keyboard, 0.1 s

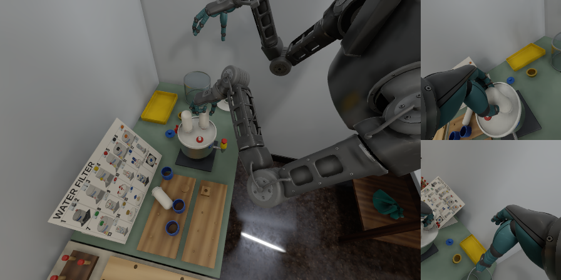R 11 384 774, -25 97 -4, -95 -25 -16, 96, tips 15 -12 123, 21 106 124, 4 106 125, -13 107 122. L -5 588 546, 1 100 0, 99 -1 -15, 39, tips 15 -21 124, 24 -76 125, 6 -74 125, -10 -40 65. Base. Camera 1638, 3 82 57, 100 -3 0

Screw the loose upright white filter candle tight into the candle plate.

L> e11 x16 thumb -1 -2 -1
